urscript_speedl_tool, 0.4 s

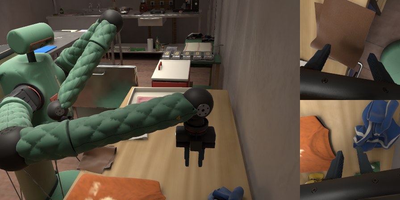R 113 524 587, -1 100 0, 100 1 -9, 29. L -334 690 900, 42 90 -8, -89 43 15, 80. Base. Camera 746, -2 46 89, 100 4 0

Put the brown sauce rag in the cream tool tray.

speedl(in_tool([0.002, 0.001, -0.001, 0.00, 0.00, 0.00]), a=5) # right
rq_move(188) # right
speedl(in_tool([0.003, 0.007, 0.001, 0.01, 0.01, 0.00]), a=5) # left
rq_move(70) # left
set_base([0.000, 0.000, 0.000])
